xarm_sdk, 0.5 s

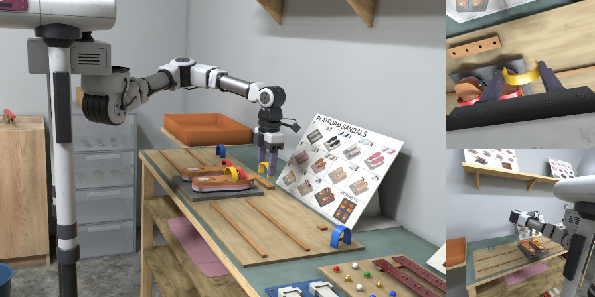R 714 -103 98, 0 0 -100, 0 -100 0, 62. Base. Camera 50 -1341 508, 37 90 -25, 93 -37 6
arm.set_servo_cartesian([713.7, -102.5, 97.8, 180.0, -0.2, 0.0])
arm.set_gripper_position(480)
base.move(0.0, 0.0, 0.0)

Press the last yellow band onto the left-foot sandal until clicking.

arm.set_servo_cartesian([648.4, 2.8, 130.5, 180.1, 0.1, 0.0])
arm.set_gripper_position(411)
base.move(-0.2, 0.1, 0.0)
